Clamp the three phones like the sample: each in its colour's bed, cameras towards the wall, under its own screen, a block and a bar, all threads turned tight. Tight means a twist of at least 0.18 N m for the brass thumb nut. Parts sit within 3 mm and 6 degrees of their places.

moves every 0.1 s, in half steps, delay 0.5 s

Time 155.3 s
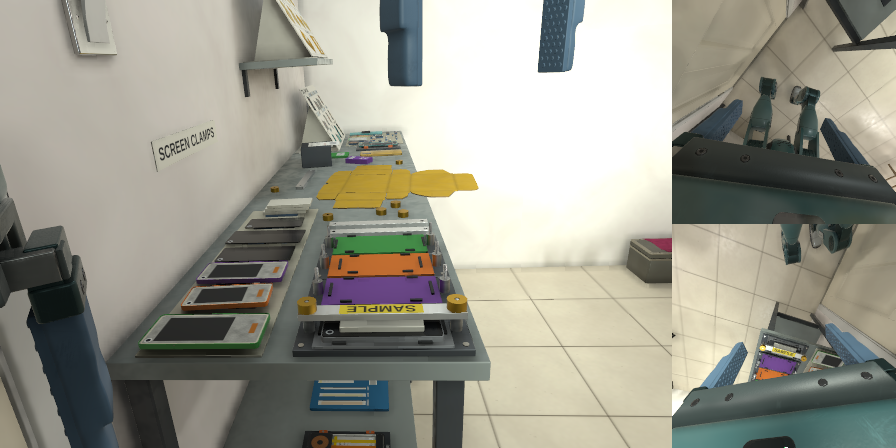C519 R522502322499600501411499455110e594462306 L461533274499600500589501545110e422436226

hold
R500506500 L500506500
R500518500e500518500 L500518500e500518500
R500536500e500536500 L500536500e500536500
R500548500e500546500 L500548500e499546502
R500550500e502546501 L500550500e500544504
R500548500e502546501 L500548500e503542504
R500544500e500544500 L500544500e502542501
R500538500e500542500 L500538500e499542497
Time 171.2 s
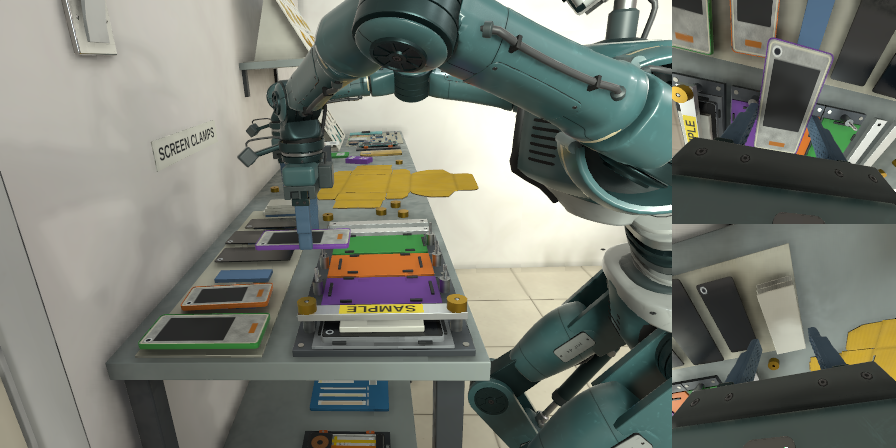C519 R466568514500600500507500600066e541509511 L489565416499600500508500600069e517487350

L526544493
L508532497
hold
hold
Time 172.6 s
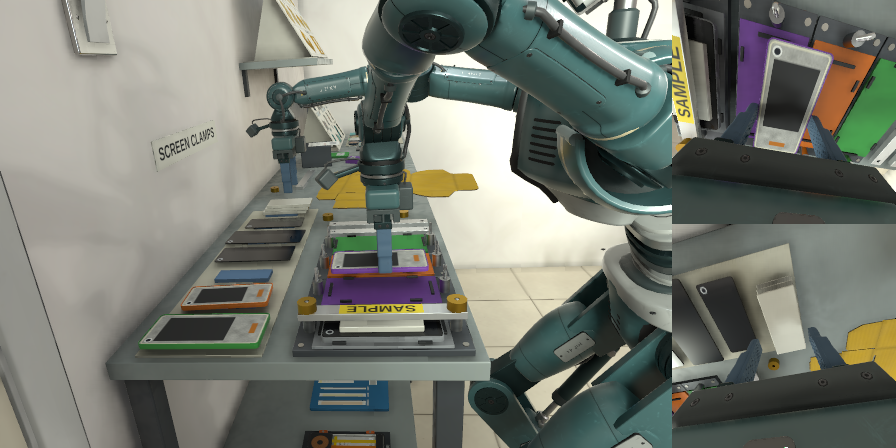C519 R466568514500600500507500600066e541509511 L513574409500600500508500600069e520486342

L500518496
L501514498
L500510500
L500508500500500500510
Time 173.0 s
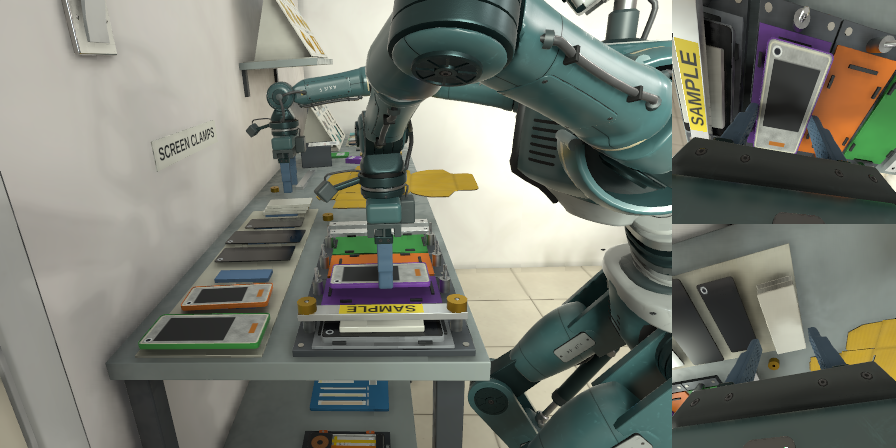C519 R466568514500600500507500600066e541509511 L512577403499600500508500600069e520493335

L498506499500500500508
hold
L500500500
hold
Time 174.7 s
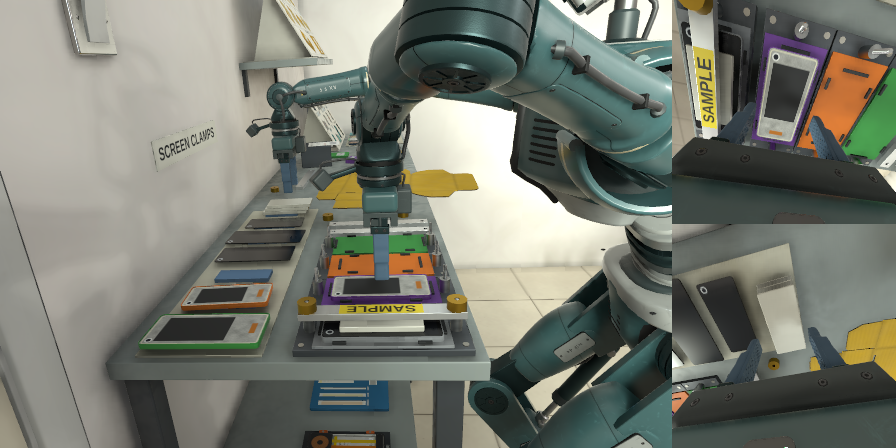C519 R466568514500600500507500600066e541509511 L509568405499600500508500600075e522491335

L415502564
L414502566
L416502567
L417502565
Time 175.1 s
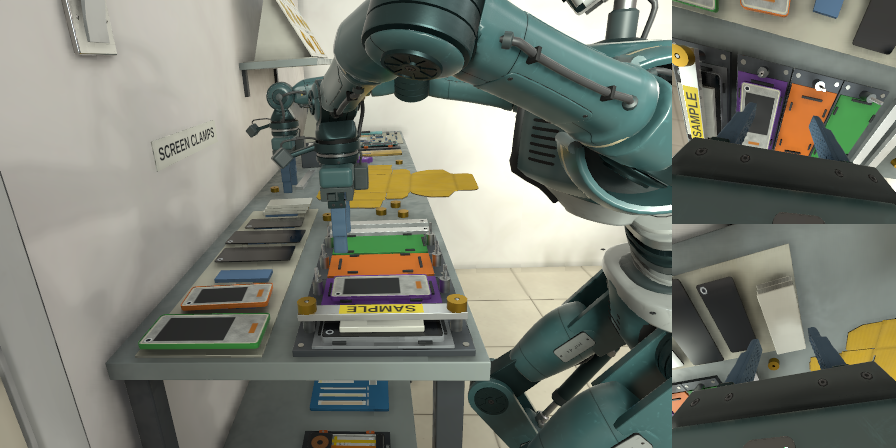C519 R466568514500600500507500600066e541508511 L495565416499600499508501600075e517490345

L416504563
L427510555
L439518545
L450524537
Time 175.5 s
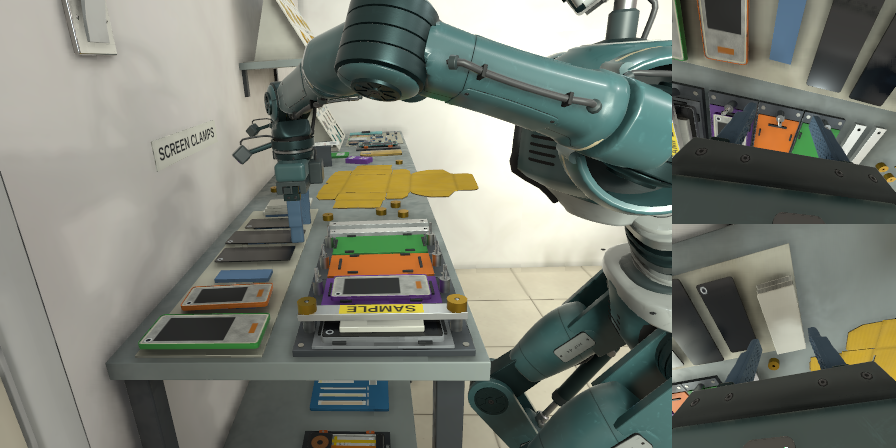C519 R466568514500600500507500600066e541509511 L477565430500600500507500600075e511495362

L468536524
L486544511
L493532501
hold
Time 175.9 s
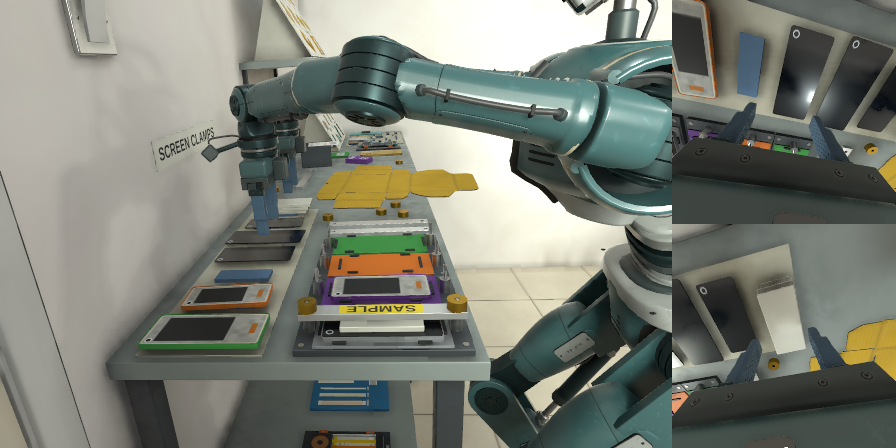C519 R466568514500600500507500600066e541509511 L460567443500600500507500600075e510507388

hold
hold
L500500500
hold
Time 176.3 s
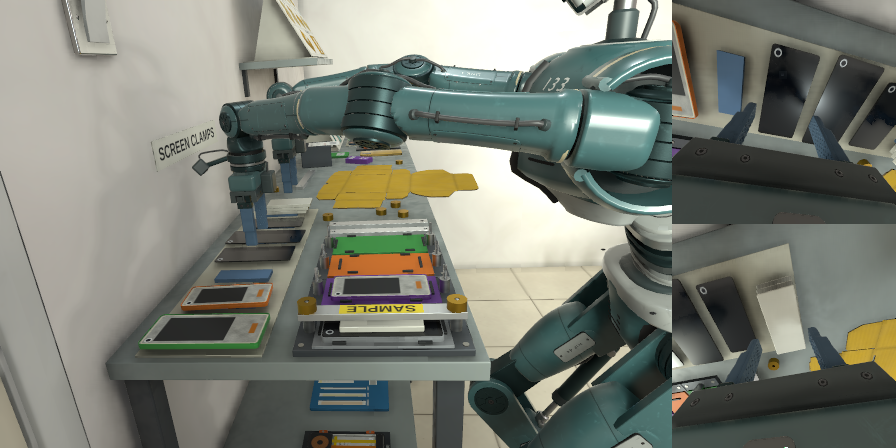C519 R466568514500600500507500600066e541509511 L456574446500600500507500600075e511514396

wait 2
L500508500
L501516498
L501524498
L501526498
L500526500
L500524500500502500500
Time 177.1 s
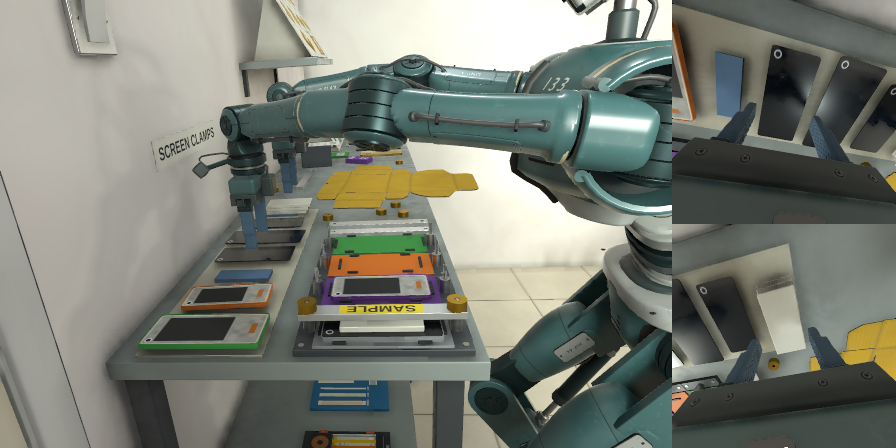C519 R466568514500600500507500600066e541509511 L456574447499600500507500600075e511514396

L500518500
L500512500
hold
hold
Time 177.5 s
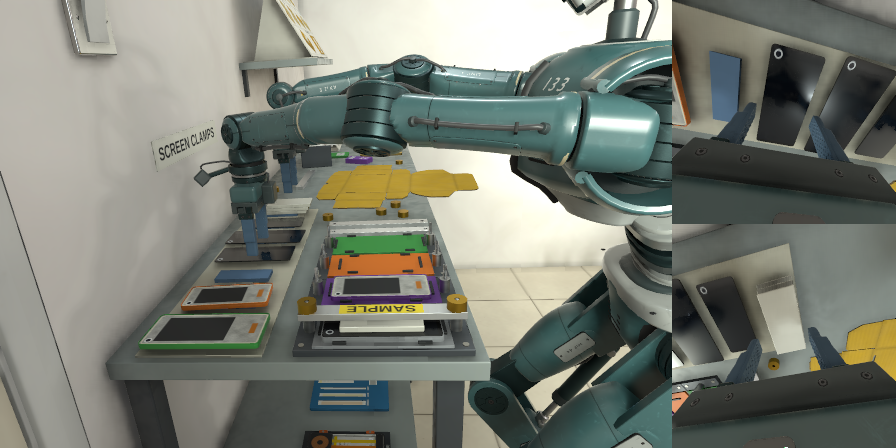C519 R466568514500600500507500600066e541509511 L456579446499600500507500600075e511517396

L500500500500500500486
hold
hold
hold
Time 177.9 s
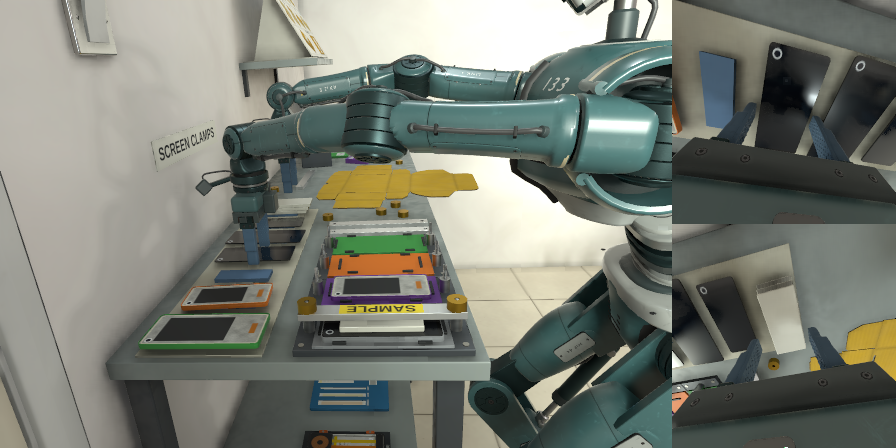C519 R466568514500600500507500600066e541509511 L456583446500600500508500600075e511519396

hold
L500500500500500500494
hold
hold
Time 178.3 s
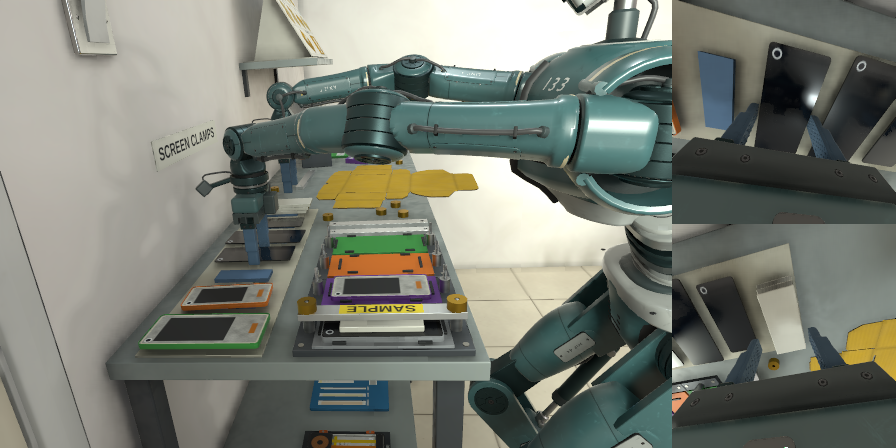C519 R466568514500600500507500600066e541509511 L456583446500600500508500600066e511519396

L500496500
L500472500
L503444499
L515422492e497442471
L531420482e495426448
L552444468
L568478459499500497500
L580496453
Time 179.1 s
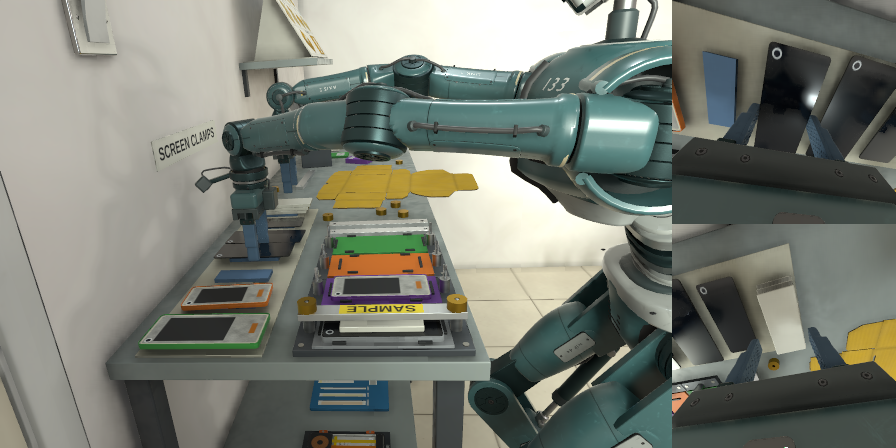C519 R466568514500600500507500600066e541509511 L456577446499600500508500600066e511515395

L589500449
L595500446
L596500444e518466417
L596500444e522468422
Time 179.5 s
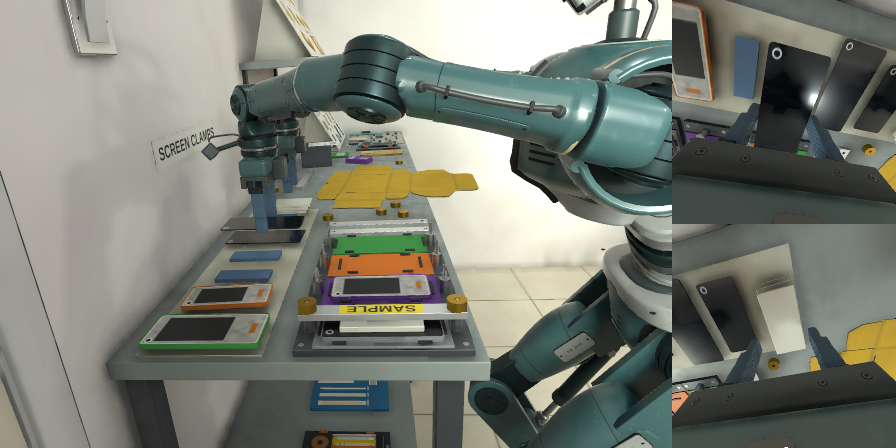C519 R466568514500600500507500600066e541509511 L464565442499600500508500600066e510504385

L596500444e524474431
L598502445e525478434
L595502446e526482441
L580510453e520492452
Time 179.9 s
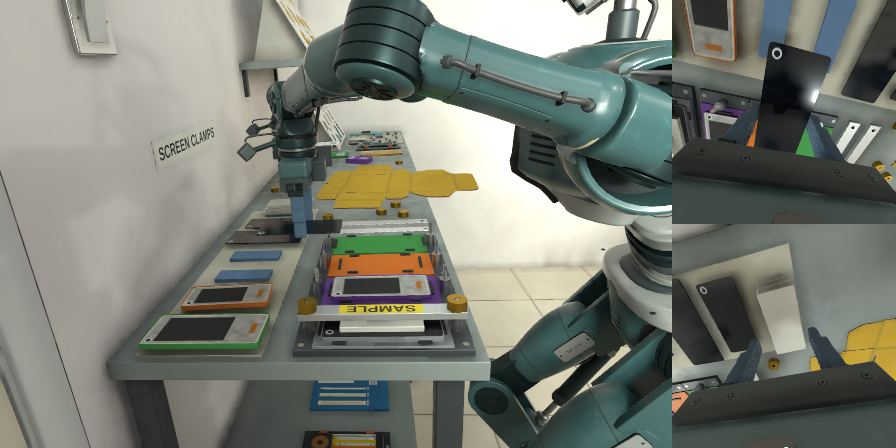C519 R466568514500600500507500600066e541509511 L485565429499600500508500600066e512494361

L555526467e508504471
L529530483499498497500e499508488
hold
L503504499
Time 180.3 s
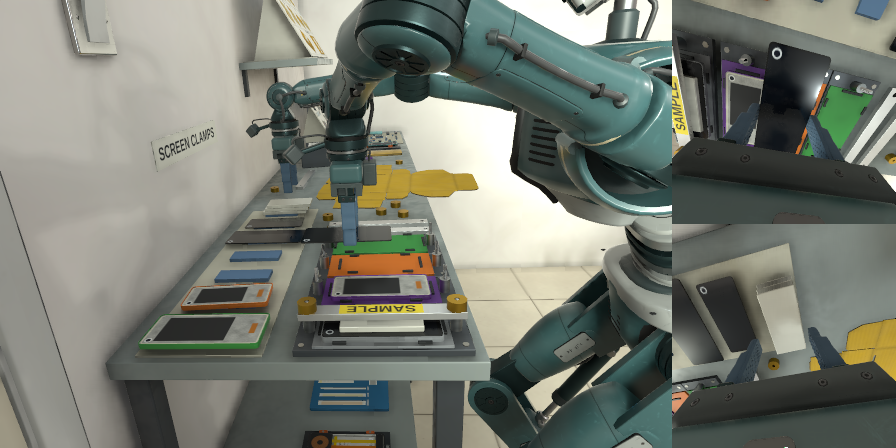C519 R466568514500600500507500600066e541509511 L503566419499600500508500600066e516489350

L500500500
hold
hold
hold
